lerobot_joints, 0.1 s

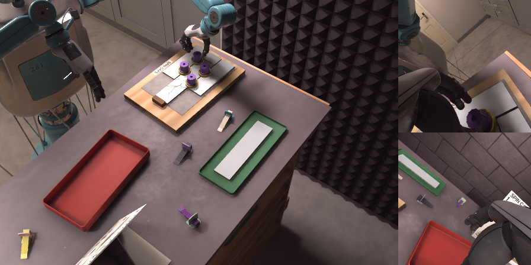R joints 129 18 -80 96 -99 98 -103, 508 -27 250, 0 0 -100, 100 0 0, 96, tips 15 -12 123, 21 106 124, 4 106 125. L joints 128 46 -131 62 133 -114 -152, 476 410 80, 0 0 -100, 95 31 0, 42, tips 15 -19 124, 24 -75 125, 6 -76 125. Torso joints 225. Base. Camera 1371 -375 1130, -47 40 -79, 69 73 -3
{"right_j1.pos": 128.6, "right_j2.pos": 17.6, "right_j3.pos": -79.5, "right_j4.pos": 95.9, "right_j5.pos": -98.7, "right_j6.pos": 98.3, "right_j7.pos": -103.2, "right_grip.pos": 100, "right_thumb_x.pos": 15.0, "right_thumb_y.pos": -12.0, "right_thumb_z.pos": 123.1, "right_index_x.pos": 21.2, "right_index_y.pos": 105.6, "right_index_z.pos": 124.3, "right_middle_x.pos": 4.0, "right_middle_y.pos": 106.3, "right_middle_z.pos": 125.3, "left_j1.pos": 128.0, "left_j2.pos": 45.7, "left_j3.pos": -130.7, "left_j4.pos": 62.2, "left_j5.pos": 133.1, "left_j6.pos": -114.2, "left_j7.pos": -151.7, "left_grip.pos": 43, "left_thumb_x.pos": 15.3, "left_thumb_y.pos": -18.8, "left_thumb_z.pos": 124.1, "left_index_x.pos": 23.6, "left_index_y.pos": -75.3, "left_index_z.pos": 125.2, "left_middle_x.pos": 6.0, "left_middle_y.pos": -75.6, "left_middle_z.pos": 124.9, "t1.pos": 224.6, "forward.pos": 0.0, "left.pos": 0.0, "turn_left.pos": 0.0}

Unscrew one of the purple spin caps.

{"right_j1.pos": 128.9, "right_j2.pos": 17.5, "right_j3.pos": -79.4, "right_j4.pos": 95.7, "right_j5.pos": -98.6, "right_j6.pos": 98.4, "right_j7.pos": -103.3, "right_grip.pos": 100, "right_thumb_x.pos": 15.0, "right_thumb_y.pos": -12.0, "right_thumb_z.pos": 123.1, "right_index_x.pos": 21.2, "right_index_y.pos": 105.6, "right_index_z.pos": 124.3, "right_middle_x.pos": 4.0, "right_middle_y.pos": 106.3, "right_middle_z.pos": 125.3, "left_j1.pos": 125.9, "left_j2.pos": 46.7, "left_j3.pos": -127.9, "left_j4.pos": 62.9, "left_j5.pos": 131.2, "left_j6.pos": -113.9, "left_j7.pos": -150.8, "left_grip.pos": 23, "left_thumb_x.pos": 15.3, "left_thumb_y.pos": -29.5, "left_thumb_z.pos": 124.1, "left_index_x.pos": 23.6, "left_index_y.pos": -64.1, "left_index_z.pos": 125.2, "left_middle_x.pos": 6.0, "left_middle_y.pos": -65.0, "left_middle_z.pos": 124.9, "t1.pos": 222.9, "forward.pos": 0.0, "left.pos": 0.0, "turn_left.pos": 0.0}
